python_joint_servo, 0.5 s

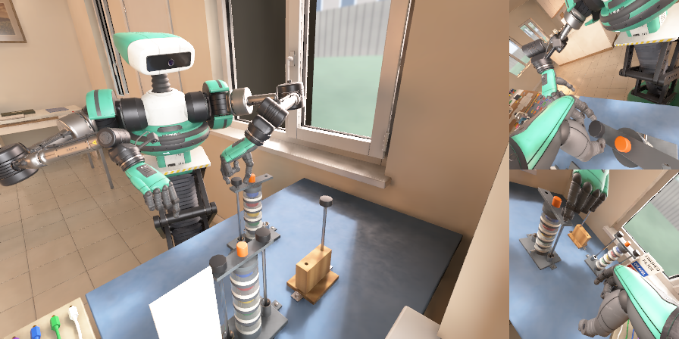R joints 75 53 -65 125 65 -70 29, 454 -74 214, 1 0 -100, 76 64 1, 49, tips 15 3 124, 15 90 125, 6 44 75, -10 40 66, -22 39 59. L joints 108 51 -97 95 133 -80 -74, 451 138 255, -1 -1 -100, 41 91 -1, 22, tips 15 -22 124, 16 -73 126, 7 -45 63, -10 -43 56, -22 -42 51. Torso joints 245. Base. Camera 1095 -56 583, -85 33 -41, 38 92 -5
right.servo_j([1.306, 0.924, -1.139, 2.175, 1.127, -1.221, 0.503])
right.gripper.move(0.049)
right.move_thumb(0.015, 0.003, 0.124)
right.move_index(0.015, 0.090, 0.125)
right.move_middle(0.006, 0.044, 0.075)
right.move_ring(-0.010, 0.040, 0.066)
right.move_little(-0.022, 0.039, 0.059)
left.servo_j([1.893, 0.896, -1.699, 1.653, 2.322, -1.388, -1.296])
left.gripper.move(0.022)
left.move_thumb(0.015, -0.022, 0.124)
left.move_index(0.016, -0.073, 0.126)
left.move_middle(0.007, -0.045, 0.063)
left.move_ring(-0.010, -0.043, 0.056)
left.move_little(-0.022, -0.042, 0.051)
torso.move(0.245)
base.move(0.000, 0.000, 0.000)

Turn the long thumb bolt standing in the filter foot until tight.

right.servo_j([1.305, 0.924, -1.140, 2.174, 1.126, -1.219, 0.502])
right.move_ring(-0.010, 0.040, 0.065)
right.move_little(-0.021, 0.039, 0.059)
left.servo_j([1.957, 1.031, -1.755, 1.838, 2.207, -1.133, -0.887])
left.gripper.move(0.026)
left.move_thumb(0.015, -0.019, 0.124)
left.move_index(0.015, -0.075, 0.125)
left.move_middle(0.007, -0.044, 0.073)
left.move_ring(-0.010, -0.040, 0.065)
left.move_little(-0.021, -0.039, 0.059)
